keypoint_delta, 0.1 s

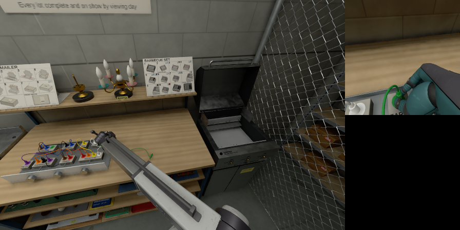R -537 770 667, -57 81 12, 37 13 92, 0, tips 17 42 121, 16 62 122, 7 33 71, -8 29 64, -17 31 57. Base. Camera 826, 0 61 79, 100 0 0

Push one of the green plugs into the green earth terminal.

R498510500499500495502502503t505536477i506464483m500500500r499500498l501500501 B500500500
